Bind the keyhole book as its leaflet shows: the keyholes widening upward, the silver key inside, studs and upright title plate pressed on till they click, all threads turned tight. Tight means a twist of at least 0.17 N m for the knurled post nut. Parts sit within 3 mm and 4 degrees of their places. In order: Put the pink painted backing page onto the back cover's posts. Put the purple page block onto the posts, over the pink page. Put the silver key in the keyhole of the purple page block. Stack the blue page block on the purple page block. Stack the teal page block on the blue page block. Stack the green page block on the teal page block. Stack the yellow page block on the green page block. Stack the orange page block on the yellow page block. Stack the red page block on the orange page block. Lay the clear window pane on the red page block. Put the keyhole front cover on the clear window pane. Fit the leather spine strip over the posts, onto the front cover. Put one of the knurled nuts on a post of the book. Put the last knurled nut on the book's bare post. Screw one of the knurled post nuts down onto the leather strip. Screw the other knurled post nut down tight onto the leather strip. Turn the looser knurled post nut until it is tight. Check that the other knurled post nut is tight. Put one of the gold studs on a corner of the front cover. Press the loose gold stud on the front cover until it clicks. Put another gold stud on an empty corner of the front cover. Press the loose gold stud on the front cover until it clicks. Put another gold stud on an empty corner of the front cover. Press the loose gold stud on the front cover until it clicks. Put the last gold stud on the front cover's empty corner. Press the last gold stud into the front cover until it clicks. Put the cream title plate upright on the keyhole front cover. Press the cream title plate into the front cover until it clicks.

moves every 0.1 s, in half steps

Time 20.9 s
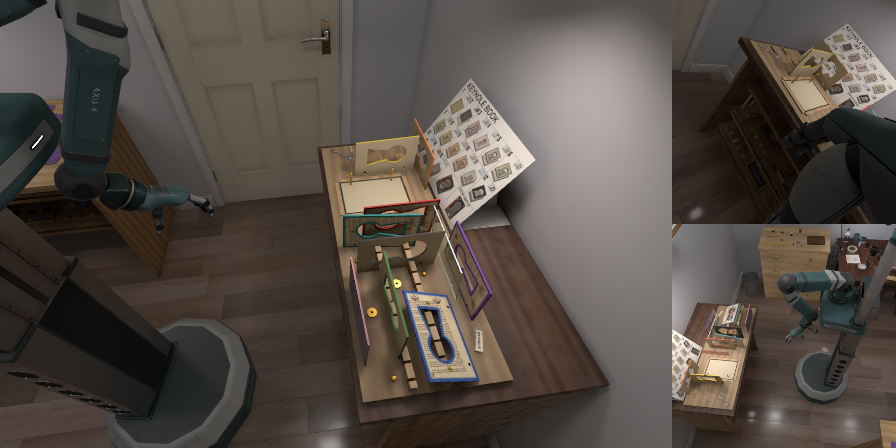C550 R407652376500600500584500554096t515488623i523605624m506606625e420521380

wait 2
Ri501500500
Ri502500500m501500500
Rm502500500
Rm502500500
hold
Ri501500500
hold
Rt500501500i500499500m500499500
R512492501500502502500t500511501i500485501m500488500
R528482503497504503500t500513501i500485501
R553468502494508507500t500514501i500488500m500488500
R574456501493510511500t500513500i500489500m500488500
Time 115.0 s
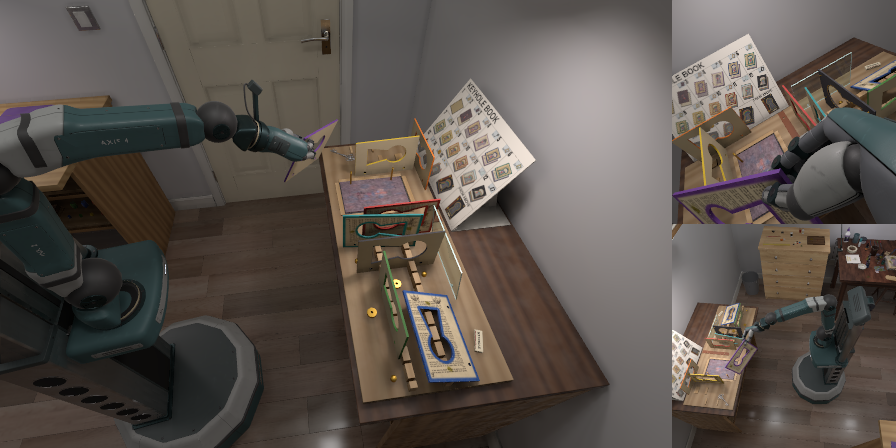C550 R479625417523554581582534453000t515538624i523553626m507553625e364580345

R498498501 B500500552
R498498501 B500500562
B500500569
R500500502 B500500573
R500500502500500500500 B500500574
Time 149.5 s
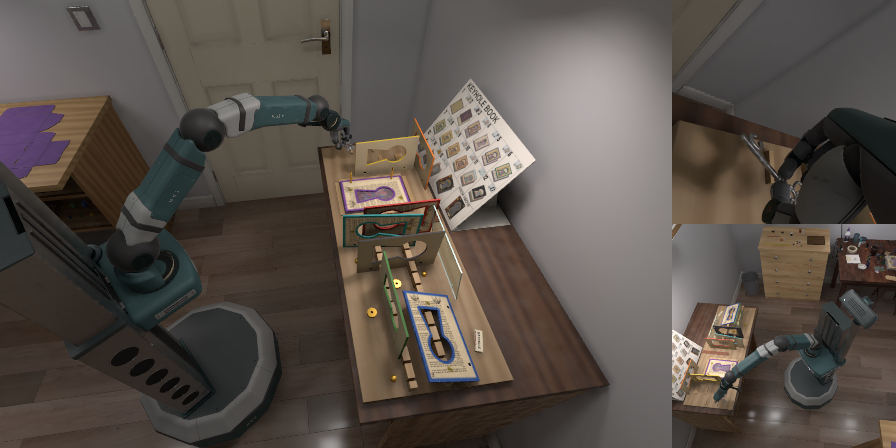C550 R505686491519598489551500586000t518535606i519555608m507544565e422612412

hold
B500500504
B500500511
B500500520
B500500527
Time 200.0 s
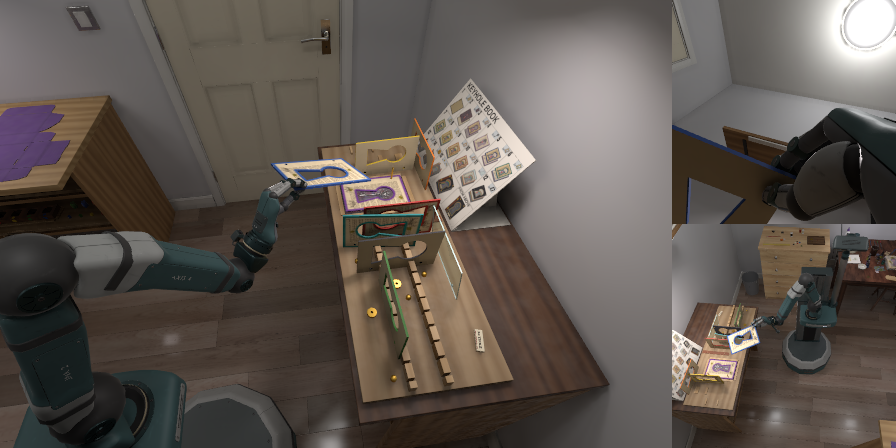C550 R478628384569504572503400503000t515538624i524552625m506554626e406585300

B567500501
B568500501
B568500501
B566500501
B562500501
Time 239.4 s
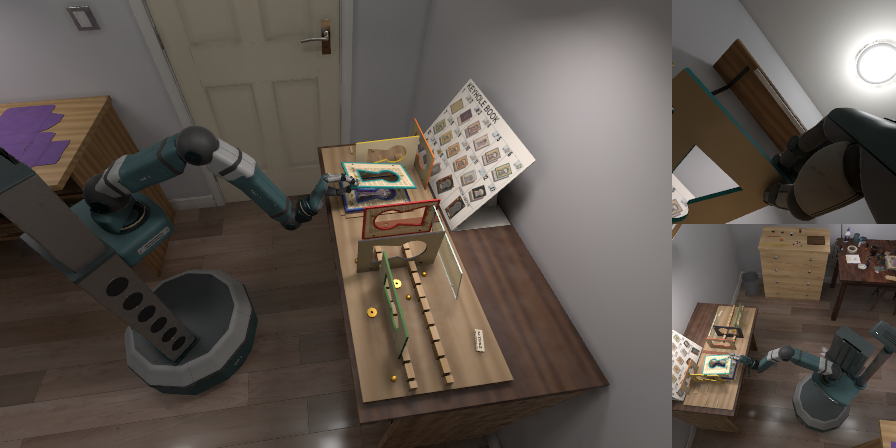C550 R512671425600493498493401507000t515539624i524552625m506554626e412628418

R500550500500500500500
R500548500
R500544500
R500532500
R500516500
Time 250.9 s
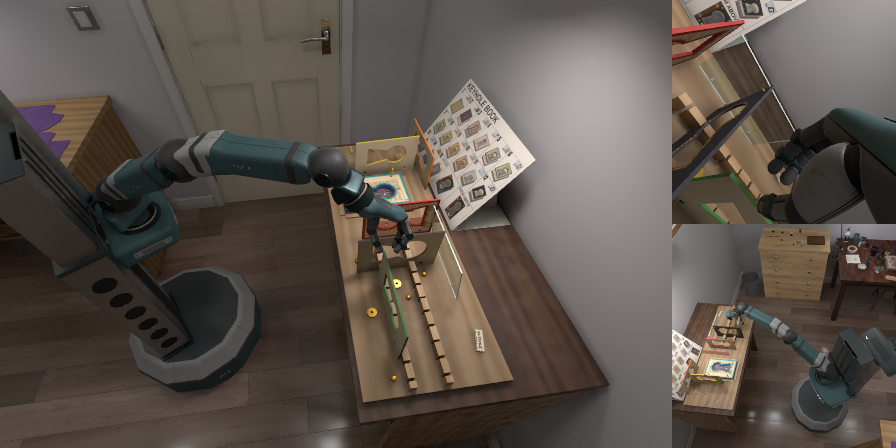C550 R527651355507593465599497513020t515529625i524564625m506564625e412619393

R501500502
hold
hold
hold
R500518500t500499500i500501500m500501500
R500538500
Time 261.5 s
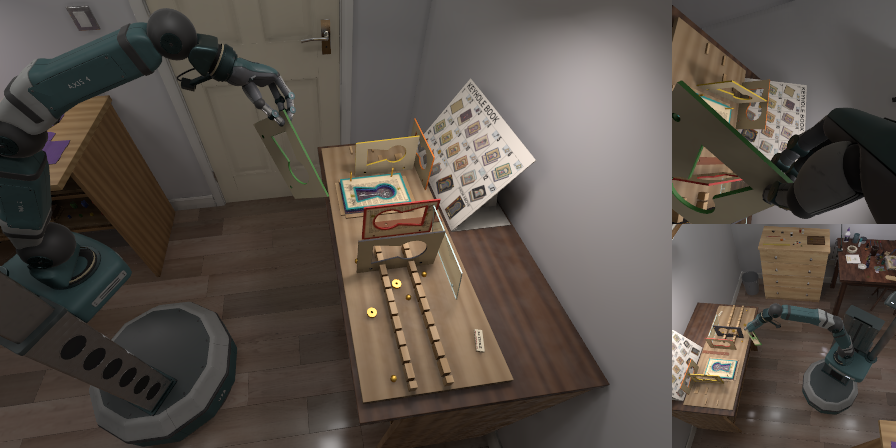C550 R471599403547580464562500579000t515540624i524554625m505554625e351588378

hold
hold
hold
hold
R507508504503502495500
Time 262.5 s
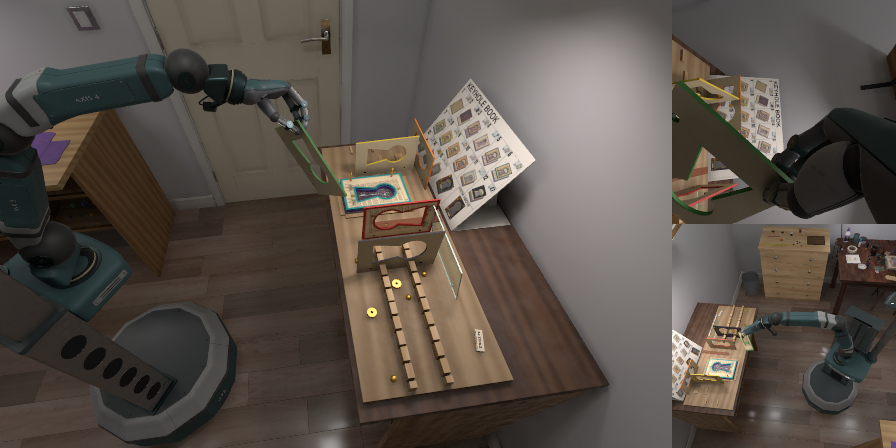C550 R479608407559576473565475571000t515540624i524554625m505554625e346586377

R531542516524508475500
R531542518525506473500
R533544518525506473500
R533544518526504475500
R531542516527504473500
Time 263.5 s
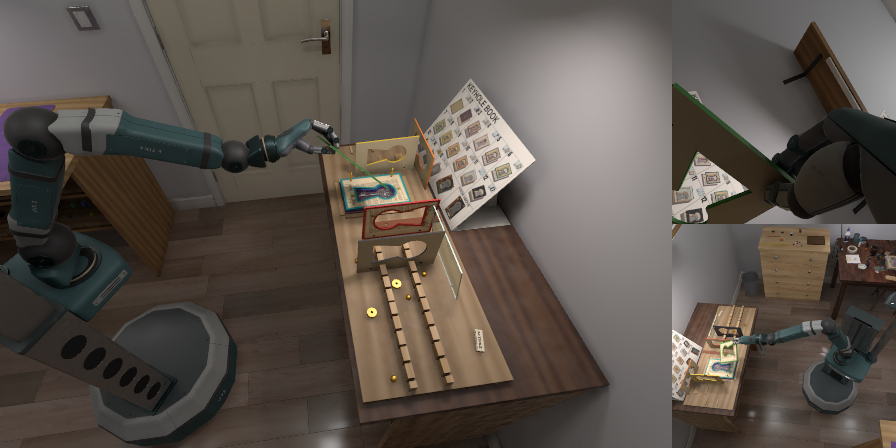C550 R497630416587549500545421541000t515540624i524553625m505555625e359592381

R533544518527496473500
R533544518527496473500
R533546518527494473500
R533546518527494473500
R535546519525492473500
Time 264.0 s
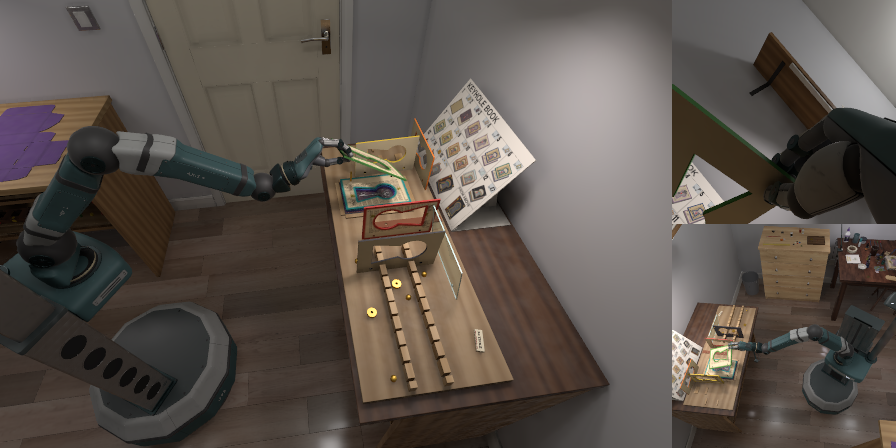C550 R507641422596526513523405521000t514540624i524553625m505556626e376606385

R533546518524492475500
R527550515520492478500
R520552511514494483500
R509550504509496490500
R502542500
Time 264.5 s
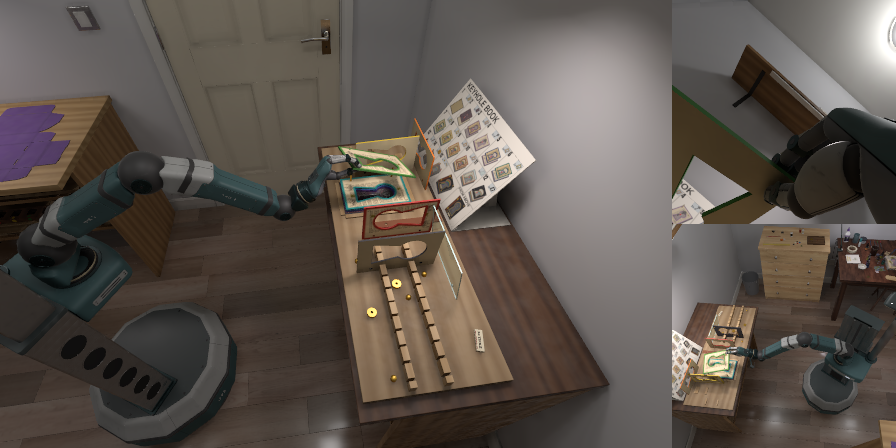C550 R512654425597510521508401509000t514540624i524553625m505556626e390625389

R500524500t502519493i497490496m500489495
R500508500
hold
hold
R502514500504500493500
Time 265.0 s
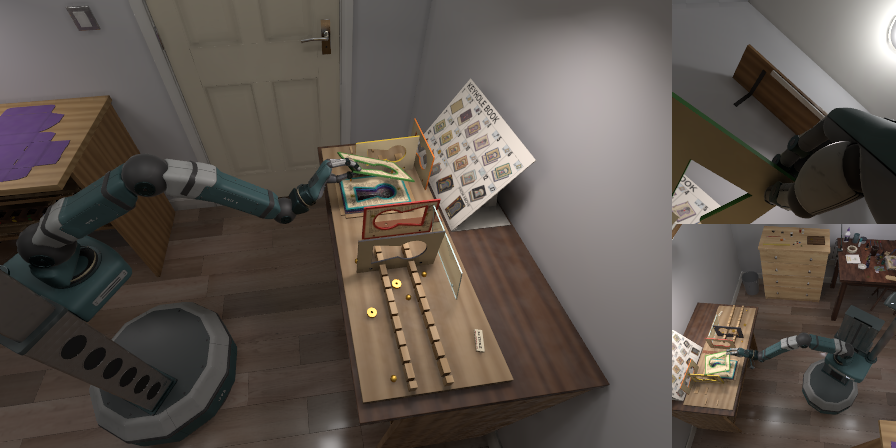C550 R512656425597509521507401508000t514540624i524553625m506557626e391627390

R502530500506500485500
R504544501504500482500t504519492m499488493
R504546499504500482500
R502550499503500488500
R500550500501500494500
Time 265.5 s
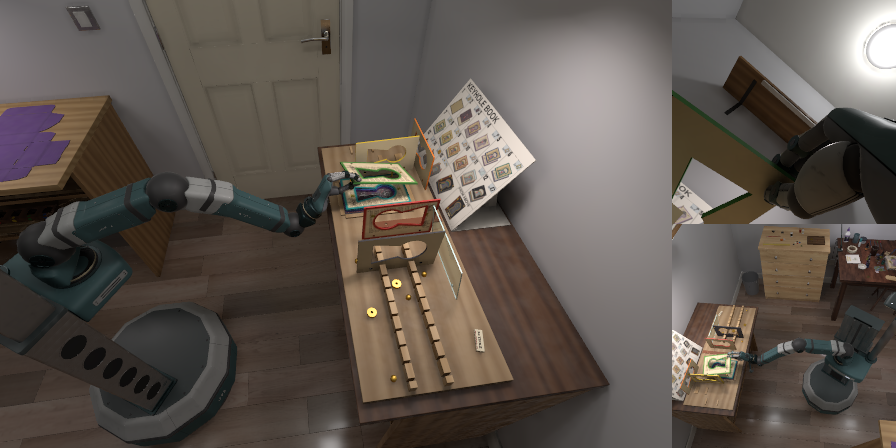C550 R513667425598496521495400505000t514540624i524553625m506556626e396642391

R498550500
R500548500
R500546498
R500540500
R500524500
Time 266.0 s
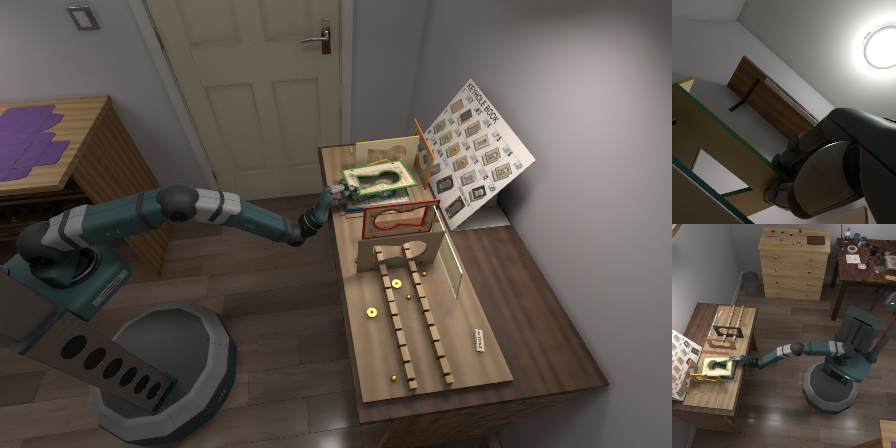C550 R513679425598495521494400505000t515539624i524553625m506554624e399652392

Rm499491496
hold
hold
R496500501
R491500502
R493502503
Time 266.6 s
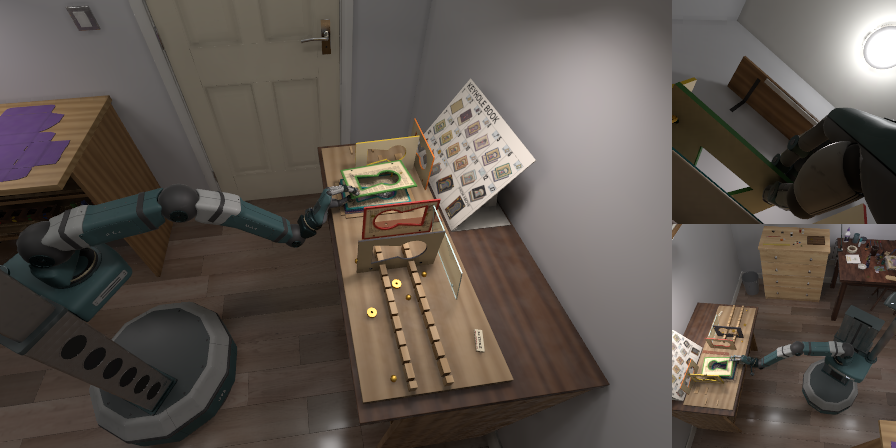C550 R512679425598495521494400505000t515539624i524553625m506554625e399652392

R498506501
R500510500
R500512500
hold
hold
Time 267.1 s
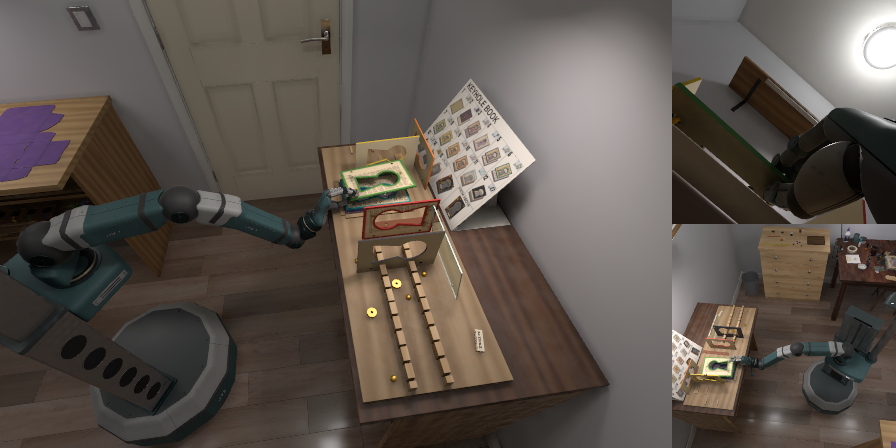C550 R512682425598495521494400505000t515539624i524553625m506554625e399654392

hold
R490500500
R482500500
R484498500
R490500500
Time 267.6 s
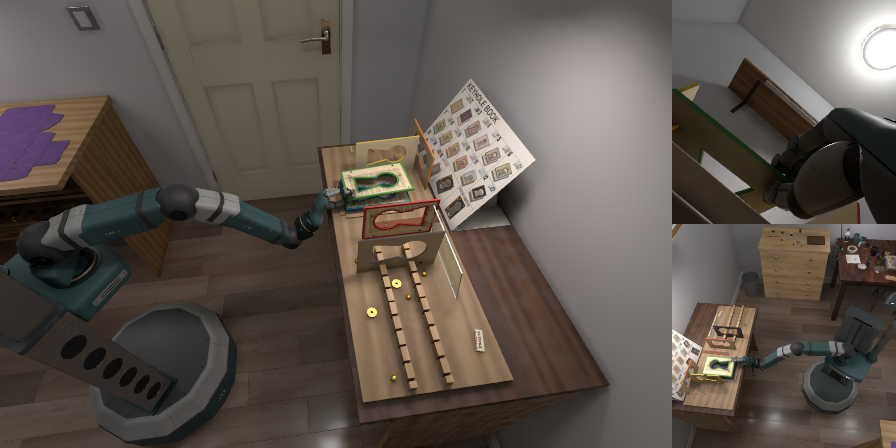C550 R509681425598495521494400505000t515539624i524553625m506554624e398652392

R494500501
R496500501500498500500
hold
R501498502
R502498500
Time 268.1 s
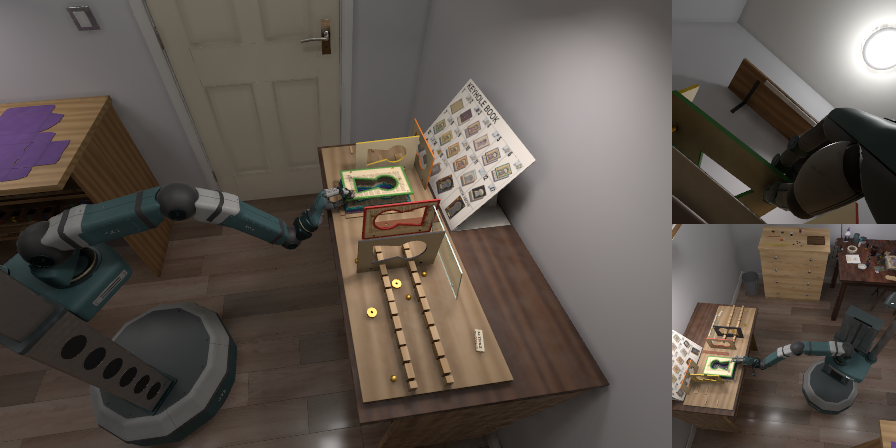C550 R509682425598495522494400505000t515539624i524554625m506554624e398651392

hold
hold
Rt502520492m500493497
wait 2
R500500502500500500500t501510497i499495498m500496499
Rt500499500i500499500m499500500
Rt500498500i500502500m499502500
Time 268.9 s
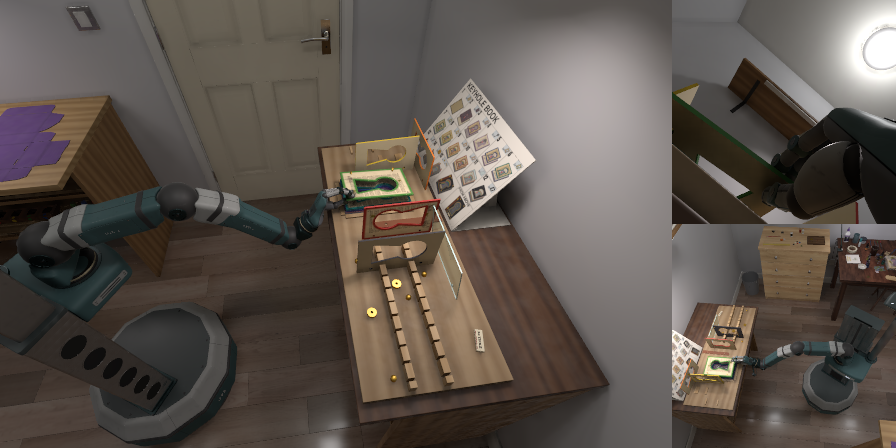C550 R509682425598495521494400505003t515537625i524554626m506555625e398651392

Rt500497500i500504500m500504500
Rt500493499i501511500m500509499
Rt500493499i500508500m500507500
hold
Rt500499500m501501501
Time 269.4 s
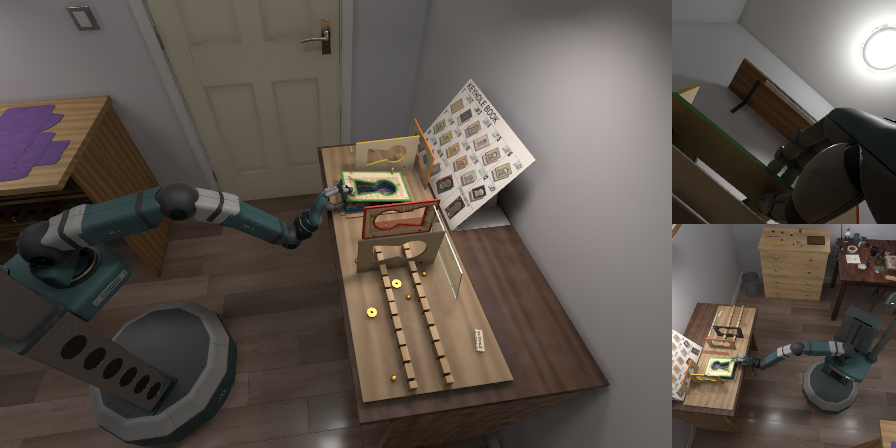C550 R509682425598495522494400505019t515529624i524563625m506563625e398651392

R500500500499500504500
R502500500499498512500
R502500500497498520500
R504502501496498526500
R506502501495498530500
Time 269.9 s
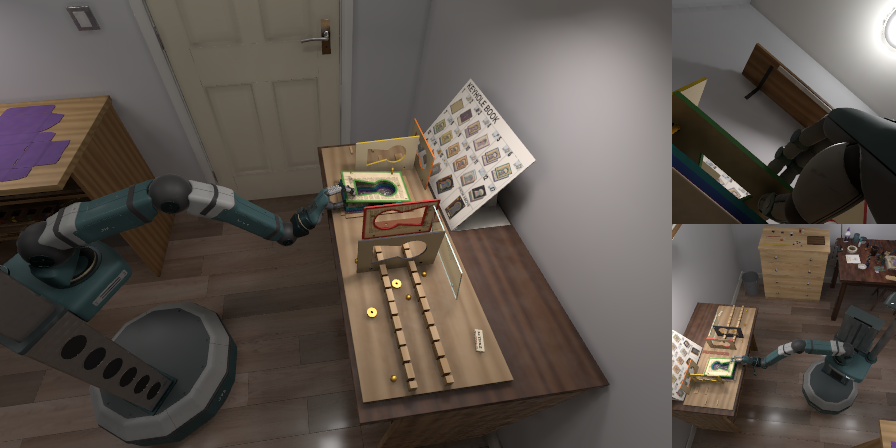C550 R510683425597511523510401507019t515530624i524564625m507563625e397644392

R506502501495498532500
R504502501494498534500
R504502501494498534500
R506502501496498532500
R508502502496500532500
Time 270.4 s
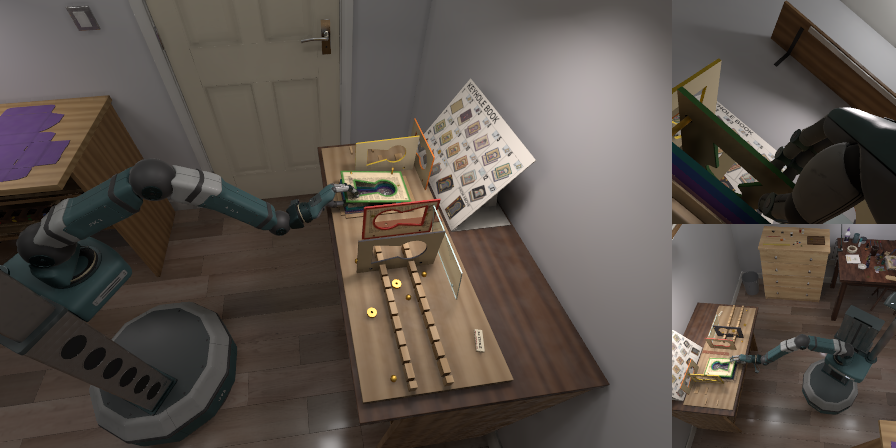C550 R511685426589540523538408511018t515530624i524564625m507563625e392631390

R504502501495500530500
R498500500496500524500
R486498497499500514500
R475498492499500506500
R469496491
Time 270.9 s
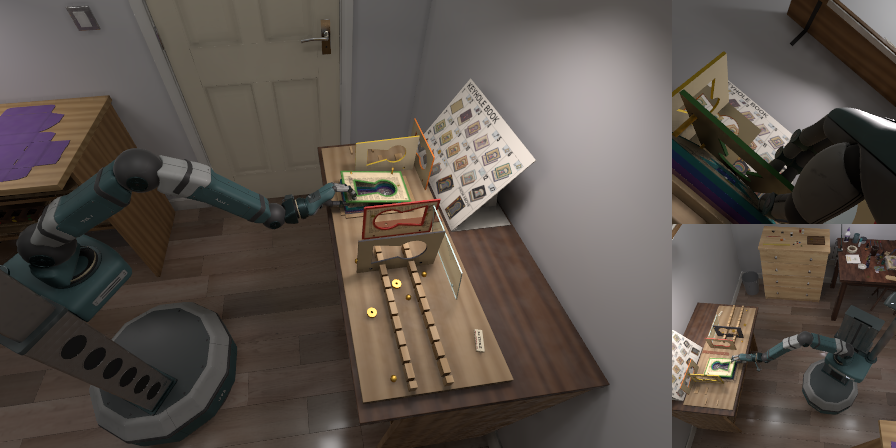C550 R507685425582553522551415513019t515530624i524564626m507563626e388623389

R467496492i500499500
R475498494
R488500497
hold
hold
hold
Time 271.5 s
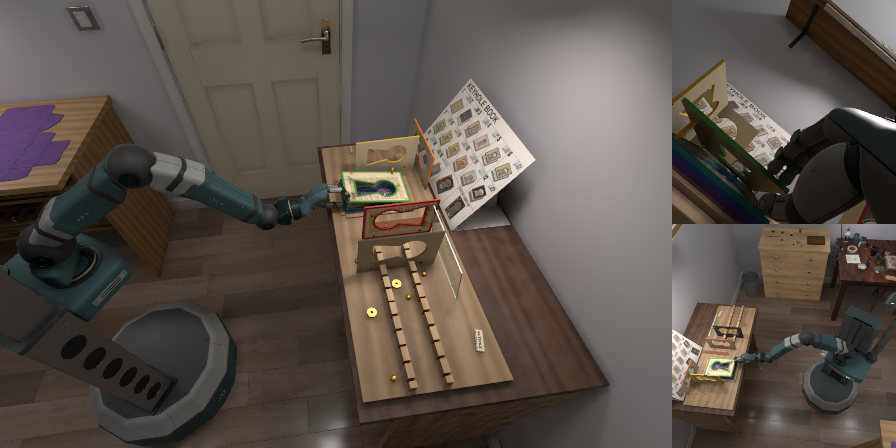C550 R503685424582553522551415514019t515530624i524564626m507563626e386619389

hold
R502478500t500504501i500499500m500494500
R504458501499500504500t500504501
R503452503497500514500t500505500m500494500
R501462506494500523500t500507500m500494500
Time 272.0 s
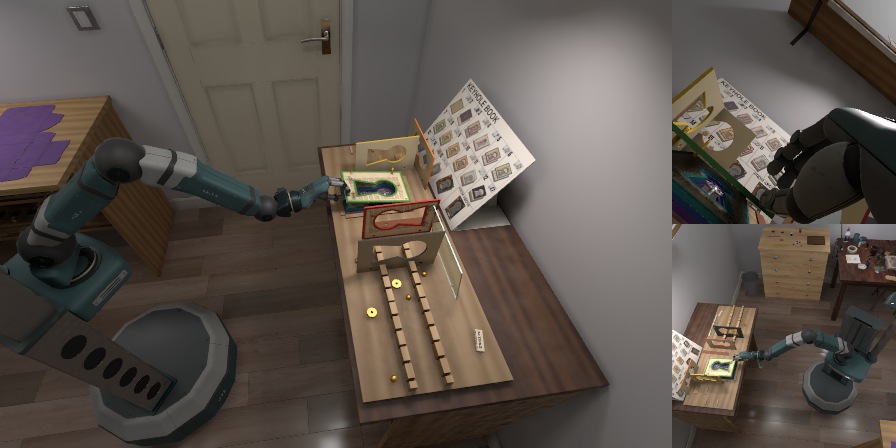C550 R504678424578558521556419515010t515535625i524563626m507557626e383614388

R500470508493498531500t500506500m500494500
R503474507489498537500t500506500m500495500
R503476507489500537500t500504499i500497500m499497499
R503478507489500537500t501509497i499493499m499495498
R502478509489500537500t501515494i498490497m499493496
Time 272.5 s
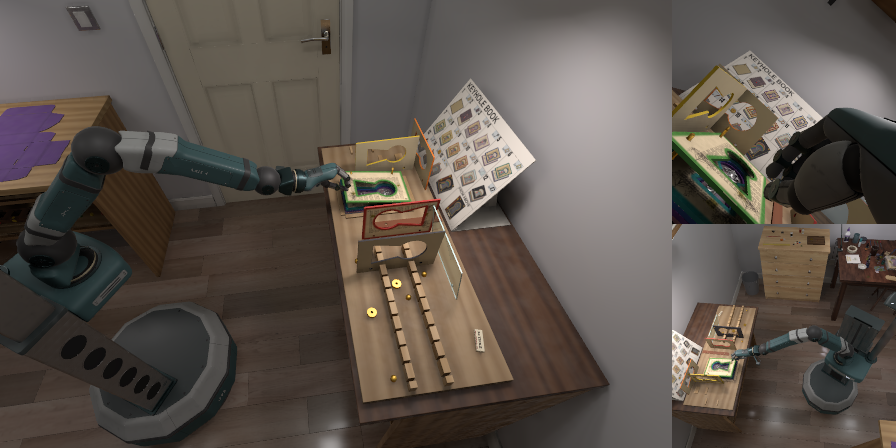C550 R503672426555582515579442522000t516543624i523558625m506551625e377607387

R502480509489500538500t502519492i498490496m499491495
R502480509491500539500t500509496i500497499m500494497
R502480509489500537500t499500500i501501501m500499500
R502480509489498537500t499498501i500501501
R503480507489498537500t499499500i500501500
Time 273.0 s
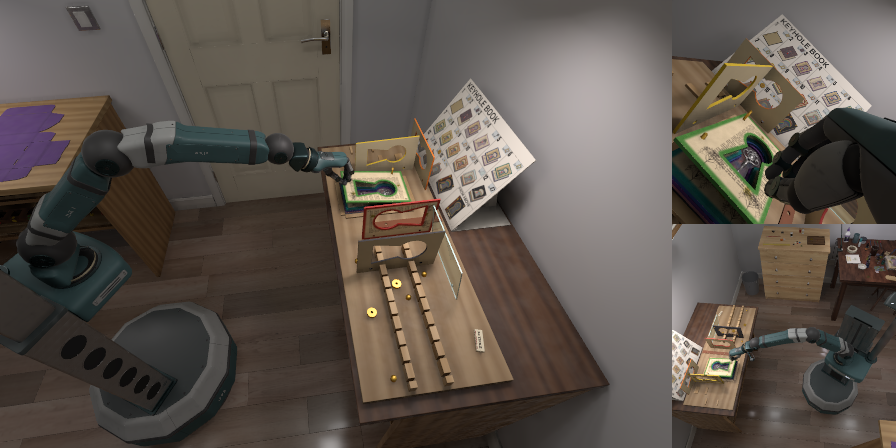C550 R503667428524597507593475527000t517544624i523557625m506550625e379610388

R503482507489500537500
R504484507490500533500
R504488507492500527500
R501492504495500519500i500499500
R498496501498500510500t499502500
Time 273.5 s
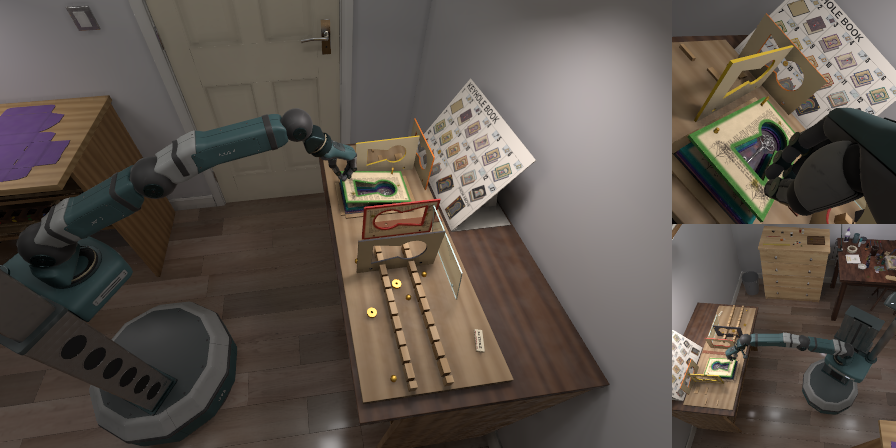C550 R502664429500600500596500528000t517544623i524557625m506550625e392631392

hold
hold
hold
B501500500
B510500500
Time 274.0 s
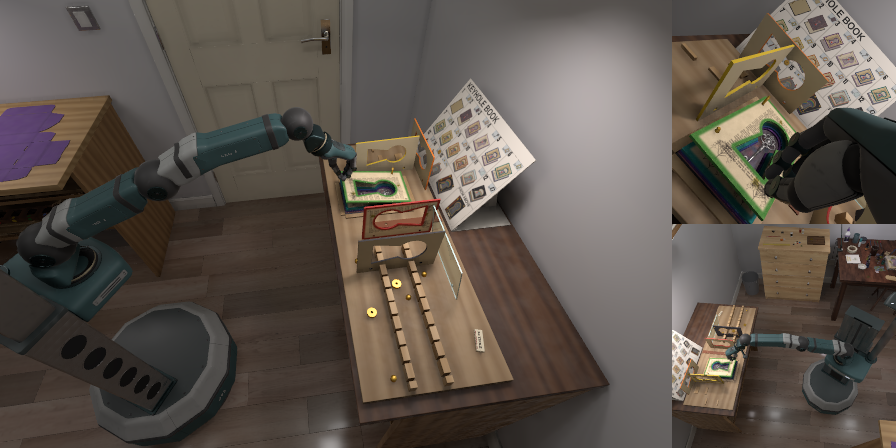C550 R502664429500600500596500528000t517545624i524557625m506550625e393634393

B525500500
B538500500
B541500501
B533500501
B518500500
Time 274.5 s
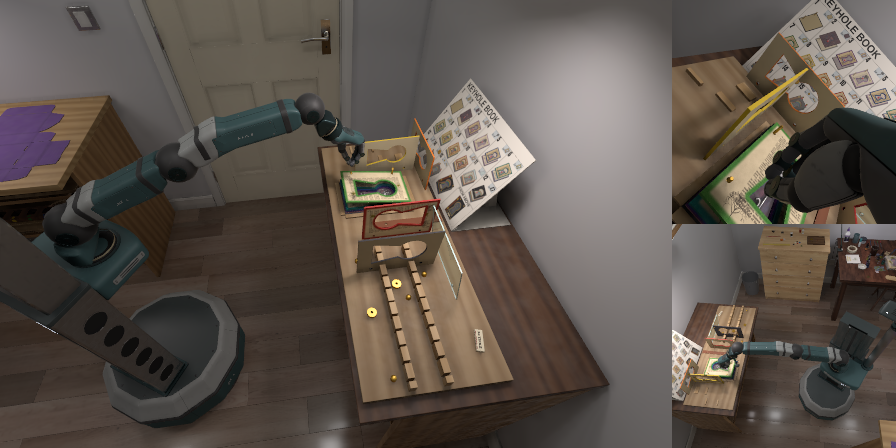C550 R509664446500600500596500528000t517545624i524557625m506550625e400634408

hold
hold
hold
hold
hold
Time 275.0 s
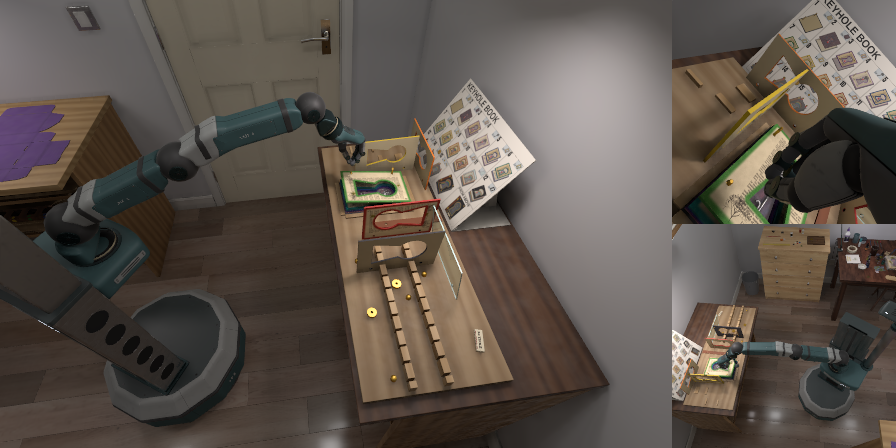C550 R509664446500600500596500528000t517545624i524557625m506550625e400634409

R500516500
R498536500
R498544500
R498544500
R500546500
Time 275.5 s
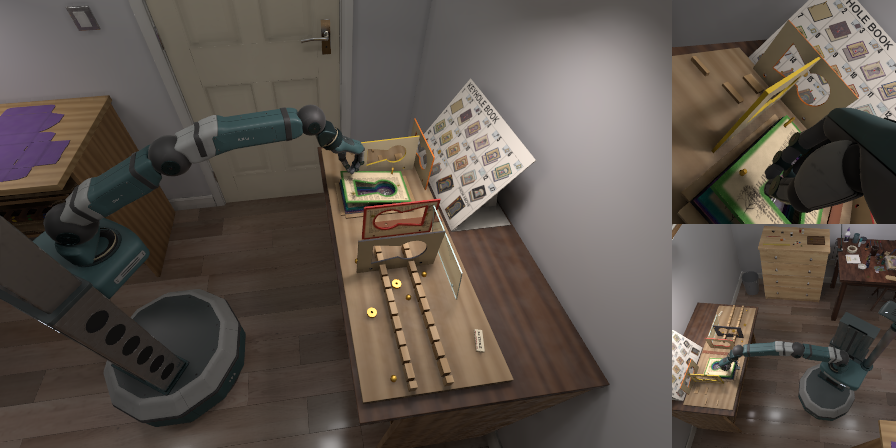C550 R509674446500600500596500528000t517545624i524557625m506550625e398628409

R500544500
R498534500
R498524500
R500520500
R500520500
